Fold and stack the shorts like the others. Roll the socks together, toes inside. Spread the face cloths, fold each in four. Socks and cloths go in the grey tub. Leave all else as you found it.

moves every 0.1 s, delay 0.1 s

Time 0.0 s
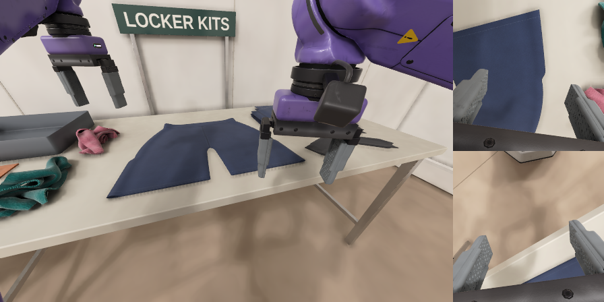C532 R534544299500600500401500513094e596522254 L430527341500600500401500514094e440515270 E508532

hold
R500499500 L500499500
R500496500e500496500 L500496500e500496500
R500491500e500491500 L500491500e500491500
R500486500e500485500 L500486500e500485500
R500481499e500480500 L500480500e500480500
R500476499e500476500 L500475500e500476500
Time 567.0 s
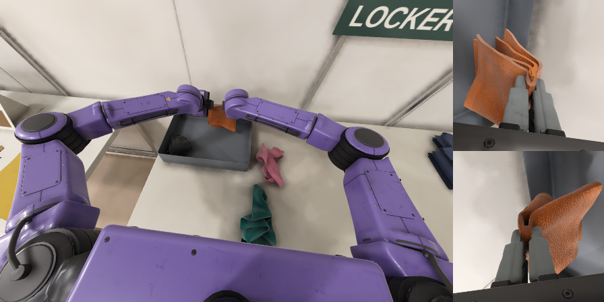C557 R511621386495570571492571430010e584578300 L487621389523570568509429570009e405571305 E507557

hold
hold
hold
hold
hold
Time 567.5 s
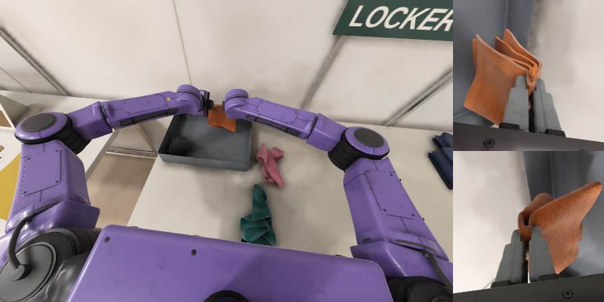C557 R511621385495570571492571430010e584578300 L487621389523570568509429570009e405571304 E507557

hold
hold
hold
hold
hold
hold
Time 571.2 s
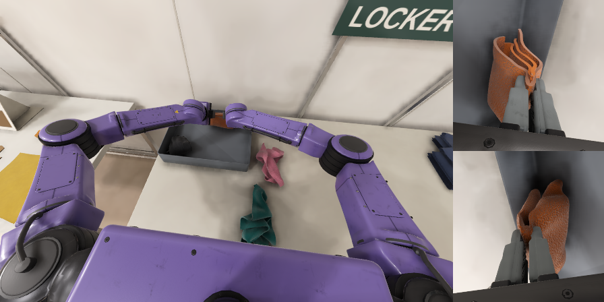C557 R511638386494571570492570429010e582586300 L487638389522571567509430571009e407578305 E507557

R496516474494501501500e506506497 L496516474494500501500
R496518474493500501500e506506497 L496517474493500501500
R497519474491500501500e504506498 L497519475491500501500
R497521475490500501500e503506498 L497520475490500501500
R497522476488500501500e501507498 L497522476489500502500
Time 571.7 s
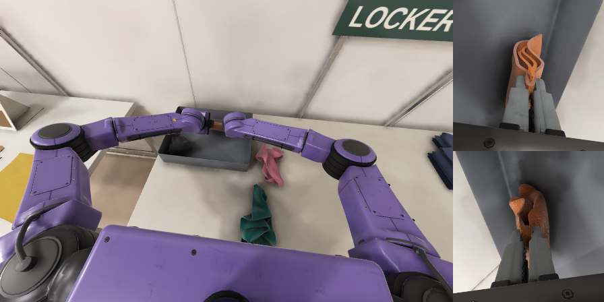C557 R510644376494577564490563423010e585588298 L485645378522577560510437577009e404579304 E507557

R497522477488500501500 L497522477488500502500
R497522478488500501500 L497522478488500502500
R497521478488500501500 L498521479488500501500
R498520479489500502500 L498520479489500501500e501505500
R498519480489500502500 L498519480489500501500e501505500
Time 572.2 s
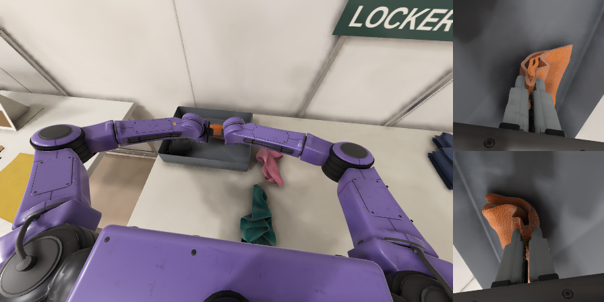C557 R508653366492586551489550414010e585591298 L484653369520586547511450586009e404580303 E507557

R498518482490500502500 L498518481490500502500e501505500
R498515485490500501500 L498515485490500502500
R498512488490500501500 L498512488490500502500
R499507492492500501500 L499507493
L499503497495500500500
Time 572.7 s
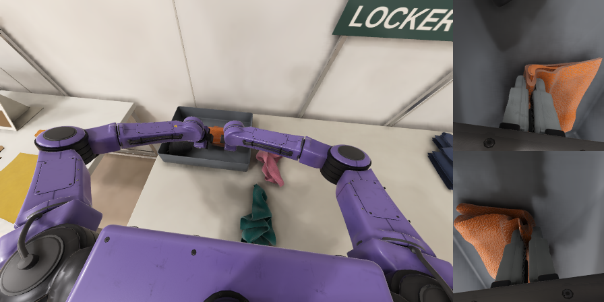C557 R508660360490592538489537408010e584592297 L483660362518592534511464592008e405581304 E507557

hold
R500502500498500500500
R500502500 L500501500
hold
hold
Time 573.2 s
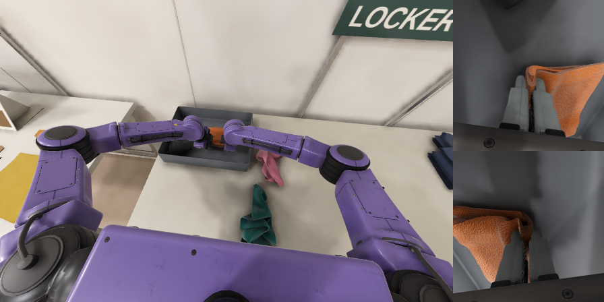C557 R508660359490593536489535407010e584592298 L483660362518593533512465593008e405581304 E507557

R500501499499500500506 L500500499499500500508
R500501499499500500510 L500499499499500500510
R500500498499500500504 L500498498499500500504
R500498498 L500497497
R500497497500500500503 L500497496500500500506
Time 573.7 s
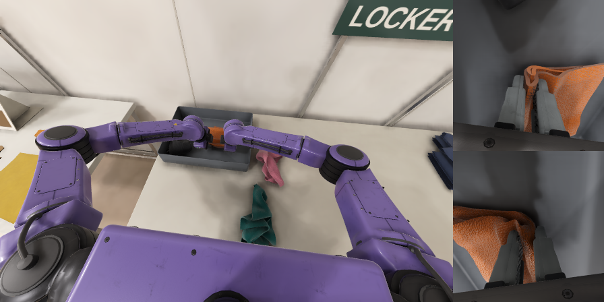C557 R507660359490593535489534407017e584592297 L483660361518593532512466593014e405581304 E507557

R500496495500500500511 L499497495500500500511
R500496494e503501499 L499496494
R499496493499500500504 L499496493499500501505
R499496490498500500500 L499496490498500501500
R499495488498500500504 L499495488498500501504
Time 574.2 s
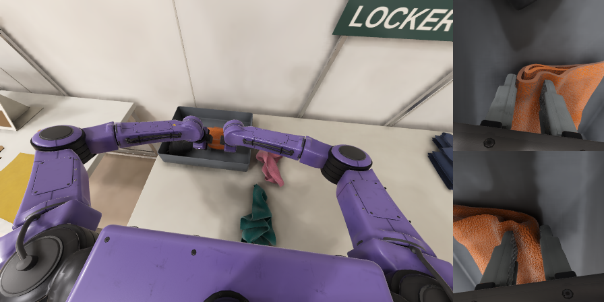C557 R507659356490593535489534407030e585592297 L483659359518593531512466593030e404580303 E507557

R499494487497500500500 L499494487497500500500
R498492488497500501500 L499492488497500500500
R498488490496500501500 L498488490496500500500
R499483492495500501500e502494501 L499484492495500501500
R499478493494500501500e501491502 L499478493494500501500e498492499
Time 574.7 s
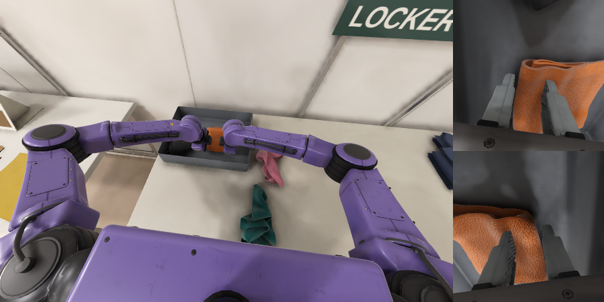C557 R507654351489595530488529405034e587590297 L482654354517595526512472595034e402578302 E507557

R500473493493500501500e502488502 L500473494493500501500e498490501
R500469492493500501500e502486503 L498469492492500501500e498489498
R502466490492500501500e505483502 L496466491492500501500
R506463485492500501500e509480501 L490462487492500501500
R512460481491500501500e514479499 L484460485492500501500
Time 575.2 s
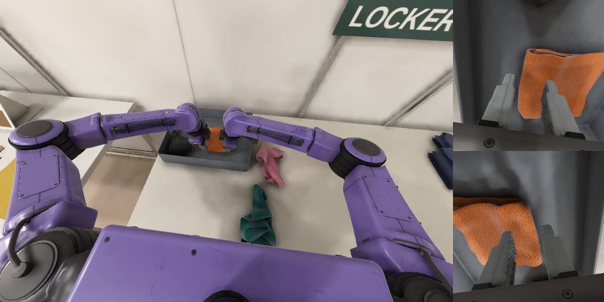C557 R507642348488597521488519403034e588584298 L481642351516597517512481597034e401572301 E507557

R515462480491500501500e517481497 L481462484491500501500
R514467482491500500500 L482467485491500501500
R510479488 L488478490
R505489494
R502497498
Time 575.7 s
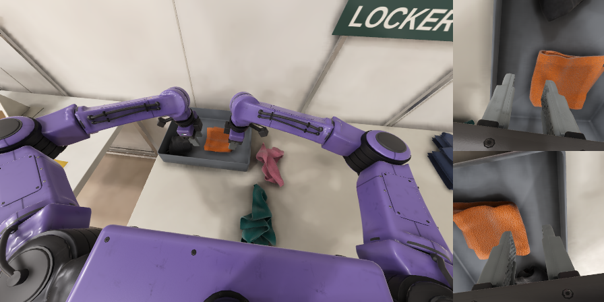C557 R512630341488599511488510401034e594577297 L475630346515599508512490599034e396567297 E507557

hold
hold
hold
B496500500
B485500500
B469500499
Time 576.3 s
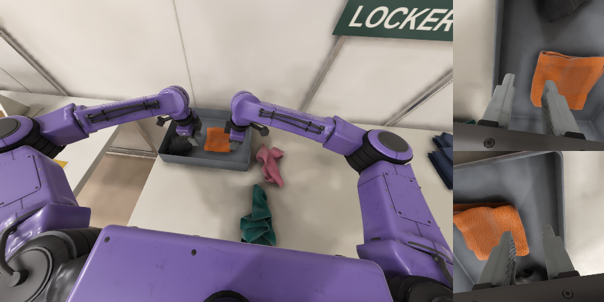C557 R512630341488599511488509401034e593577295 L475630346515599507512491599034e396567295 E507557

B455500498
B445500497
B441500497
B443500497
B452500498
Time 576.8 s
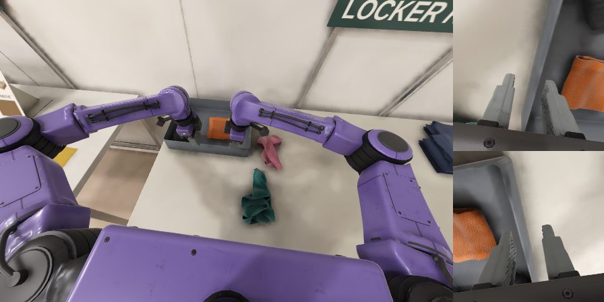C557 R512630342488599511488510401034e593577296 L475630346515599508512491599034e396567296 E507557

B465500499
B481500499
hold
hold
hold
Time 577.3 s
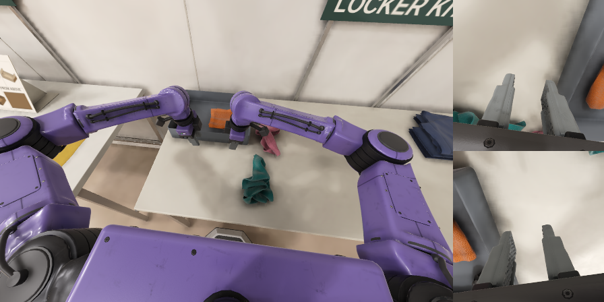C557 R512630342488599511488510401034e594577298 L475630346515599508512490599034e396567298 E507557

hold
hold
hold
hold
hold
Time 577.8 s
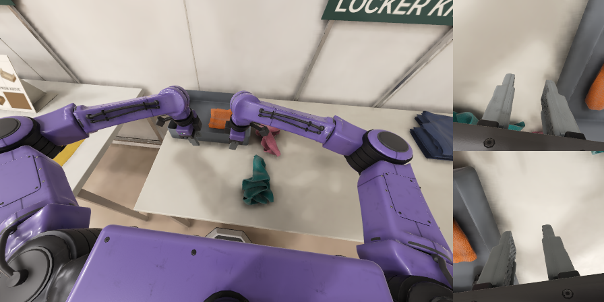C557 R512630342488599511488509401034e594577298 L475630346515599507512491599034e396567298 E507557

R509499497499500499500 L505501496499500501500
R518497493499500498500 L509501489499500502500
R530495488498500498500 L516501482499500503500
R538494486498500498500e531496485 L521502478499500504500
R545494483497500497500e536495481 L525503475498500504500
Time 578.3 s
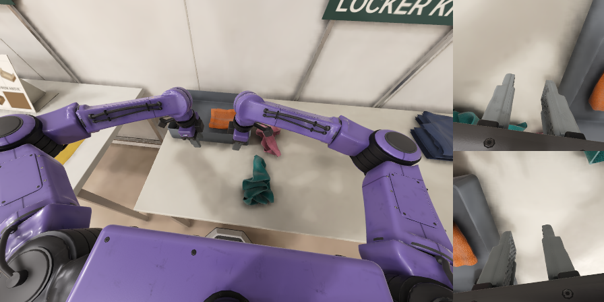C557 R518629339489599510488508401034e600575295 L478630342513599506512492599034e399566299 E507557

R550493481497500497500e537496478 L527504472
R553493480497500497500e539495474 L528504469498499503500
R556491479497500497500e541495469 L529503468498499503497
R557491478497500497500e540494466 L530503467498499503497
R558491478497500497497e538493464 L530504468498500503500
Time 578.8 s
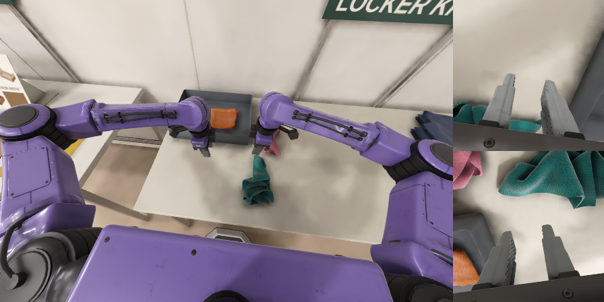C557 R539626332493600507488506401034e617573283 L489632331508600504512495599031e407563305 E507557

R555493479497500497500e534494464 L529504469498500503500
R552493480497499497500e530496464 L527504471498500503500
R547493482497499497500 L524503473498500503500
R542494484497500497500 L522503476498500503500
R534495488497500496500 L518502481499500503500
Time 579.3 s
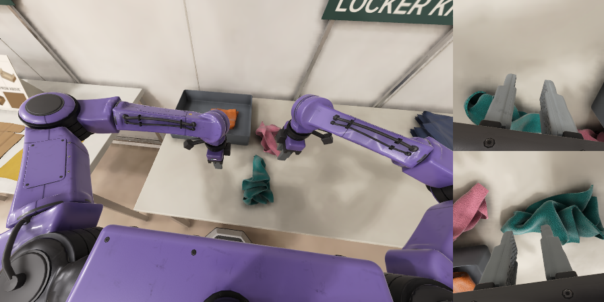C557 R560623324496600503489503401031e629572269 L501634319503600501512498599031e418561310 E507557

R526496490497500496500 L514502486499500503500e520498507
R515498495 L508501491
R507499497498500499500 L503501496499500501500
L500500499
hold
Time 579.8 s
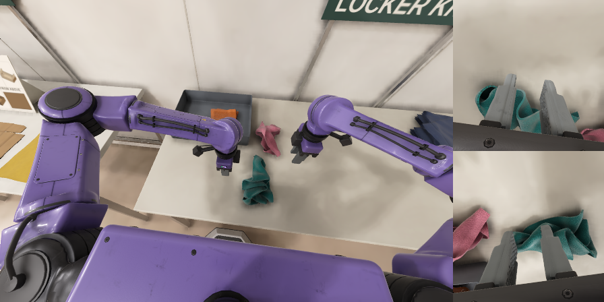C557 R569622320500600500489500401031e631571264 L505634314500600500512500599031e423560312 E507557

hold
hold
L500501500498496499500
L501502499496492497500
L501503499494488495500
L501503499493487495500
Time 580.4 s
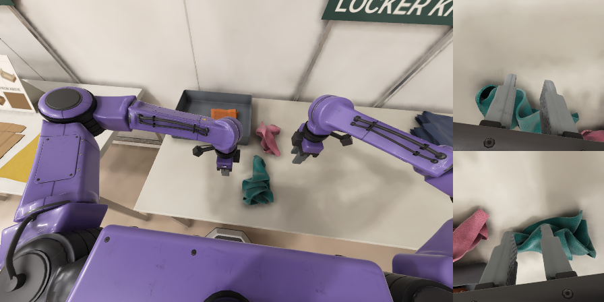C557 R569622320500600500489500401031e631571264 L505635314502600497507502600031e422561312 E507557

L501503499493487495500
L502504499493487495500e491511498
L502505499494487495500
L503505499494487494500
L502505498494487494500
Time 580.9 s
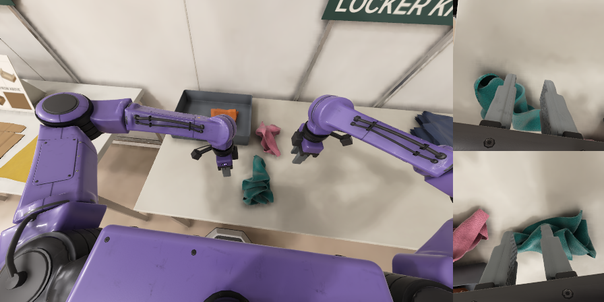C557 R569622320500600500489500401031e631571264 L506636313510599489488512599031e418565311 E507557

L503505498493488494500
L503506498493488495500
L503506498493488495500
L503506498493487495500
L503507498494487495500
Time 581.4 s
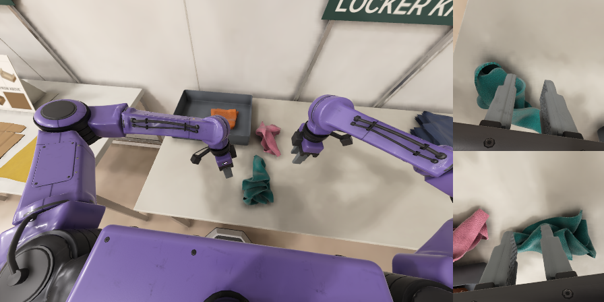C557 R569622320500600500489500401031e631571264 L507639313521596483473523593031e415568310 E507557

L502507498494487495500
L503507498494487495500
L503507498493487494500e489513495
L503507498493487494497e491512495
L503507498493487494500e490514494
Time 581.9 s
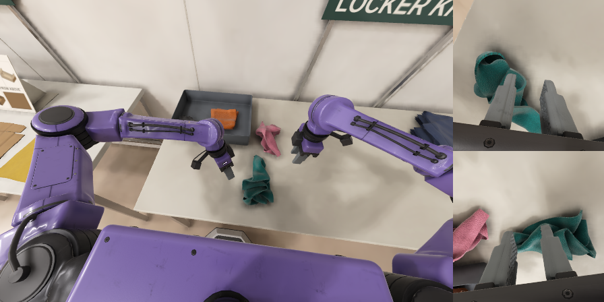C557 R569622320500600500489500401031e631571264 L509642312531593479458534584031e411572308 E507557

L503507498494488495500
L503507498494488495500
R500500500 L503507498494488495500
L503507498493487495500
L504507498493487495500
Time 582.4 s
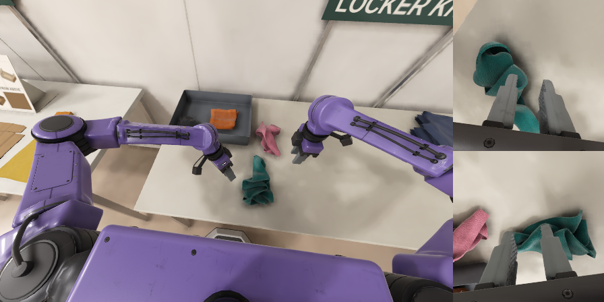C557 R569622320500600500489500401031e631571264 L510645311542588477447544572028e407576306 E507557

L503507498493487495500
L503507499494487494500
L503507498494487494500
L503507498494487494500
L503506498493487495500e492511493
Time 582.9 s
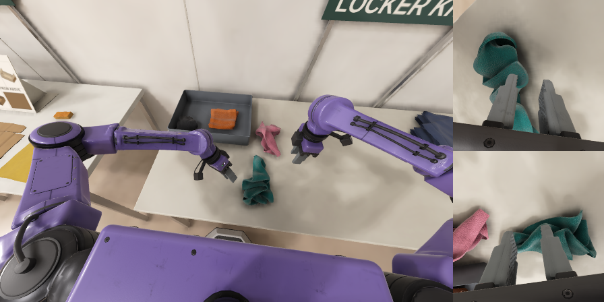C557 R569622320500600500489500401031e631571264 L511648310553582478439555556028e404579303 E507557

L503506498493487495500
L502505498493487495500
L502505498494487495500
L502505498494488495500
L502505499494487495500
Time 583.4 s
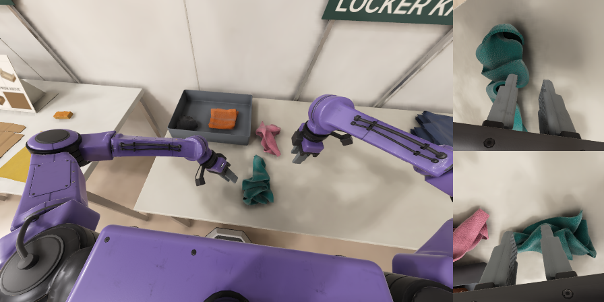C557 R569622320500600500489500401031e631570264 L512650310562576481434564539028e401582300 E507557

L502504499493487494500
L502504499493487494500
L501503499493488494500
L501503499494488495500
L501502499494487495500
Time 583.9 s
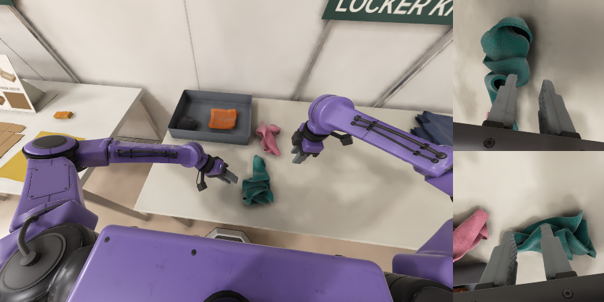C557 R569622320500600500489500401031e631571264 L513651309571569486434572520028e398584297 E507557

L501502499494488495500e493506492
L501501499496491496500
hold
hold
hold
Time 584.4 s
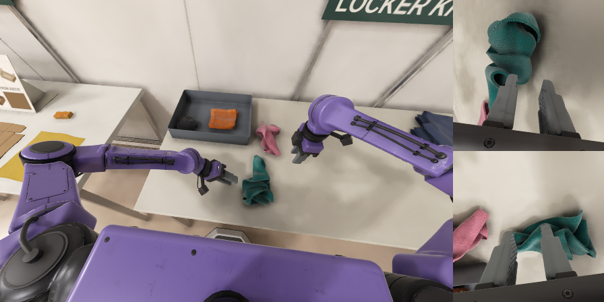C557 R569622320500600500489500401031e631571265 L514652309576564491436577507028e396586295 E507557

hold
L503504500500500500503
L506508499500500500507
L510512498
L512514498499500500504
L514514498
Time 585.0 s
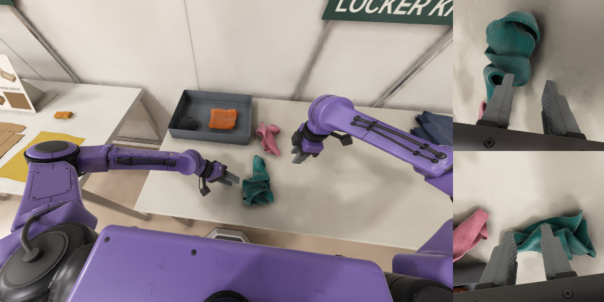C557 R569622320500600500489500401031e631571265 L516655309576564491436577507039e399587297 E507557

L514513498
L515509497
L515506498e513507508
L516503498
L516502498
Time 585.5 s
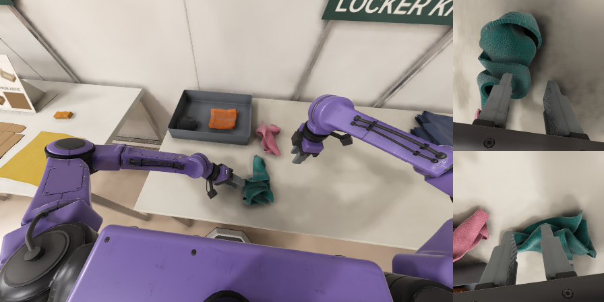C557 R569622320500600500489500401031e631570265 L522659308576564491436577507039e405590301 E507557

L516502498
L515501498
L513501499
L510500499
L506500500
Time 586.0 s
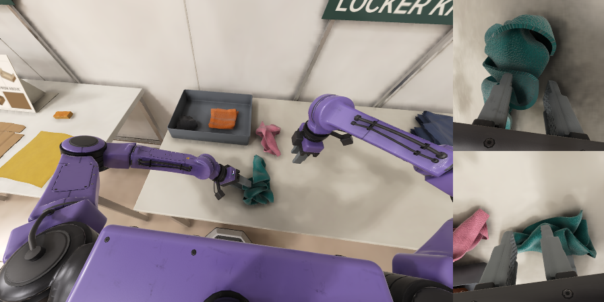C557 R569622320500600500489500401031e631570265 L528660307576564491436577507039e410591304 E507557

hold
L501500500
hold
hold
L500500500501500500493
hold
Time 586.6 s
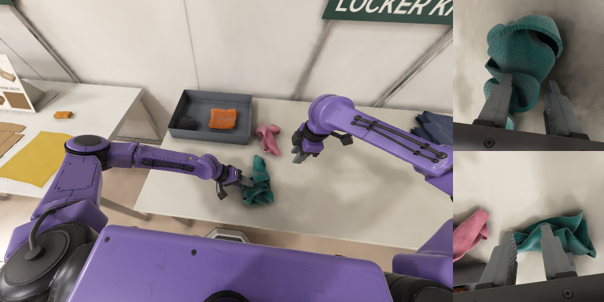C557 R569622320500600500489500401031e631570265 L529660307576564491436577507039e410591305 E507557

hold
hold
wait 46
L500500500500500500490
L500500500500500500490
hold
